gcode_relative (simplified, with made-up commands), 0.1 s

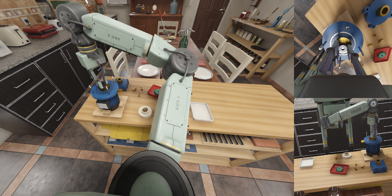R 602 260 192, 0 0 -100, 81 -58 0, 22. Base. Head 5 47. Camera 235 7 489, 68 6 -73, 9 -100 0

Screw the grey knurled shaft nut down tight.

G91 G1 X0.1 Y-1.0 Z0.0 A0.0 B0.0 C-11.5 S0.4
